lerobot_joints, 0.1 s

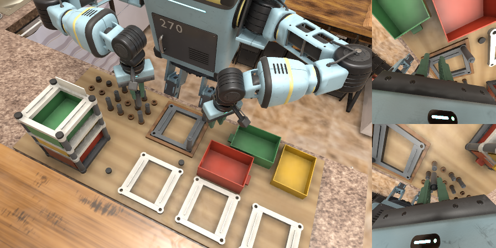R joints 106 17 -85 103 -85 95 -139, 397 -18 168, 0 0 -100, 72 -70 0, 17. L joints 122 60 -111 126 -79 79 -66, 350 248 123, -8 -8 -99, 78 -63 -1, 24. Torso joints 496. Base. Camera 851 343 845, -52 -21 -83, -44 90 5
{"right_j1.pos": 106.4, "right_j2.pos": 17.2, "right_j3.pos": -85.1, "right_j4.pos": 103.3, "right_j5.pos": -85.1, "right_j6.pos": 95.1, "right_j7.pos": -139.4, "right_grip.pos": 15, "left_j1.pos": 122.1, "left_j2.pos": 59.8, "left_j3.pos": -111.3, "left_j4.pos": 126.2, "left_j5.pos": -78.6, "left_j6.pos": 78.5, "left_j7.pos": -65.8, "left_grip.pos": 21, "t1.pos": 495.6, "forward.pos": 0.0, "left.pos": 0.0, "turn_left.pos": 0.0}

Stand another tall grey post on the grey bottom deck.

{"right_j1.pos": 107.2, "right_j2.pos": 9.7, "right_j3.pos": -86.5, "right_j4.pos": 93.6, "right_j5.pos": -85.8, "right_j6.pos": 93.8, "right_j7.pos": -141.7, "right_grip.pos": 0, "left_j1.pos": 125.0, "left_j2.pos": 61.0, "left_j3.pos": -114.9, "left_j4.pos": 124.4, "left_j5.pos": -82.1, "left_j6.pos": 78.0, "left_j7.pos": -48.1, "left_grip.pos": 21, "t1.pos": 494.1, "forward.pos": 0.1, "left.pos": 0.0, "turn_left.pos": 0.0}
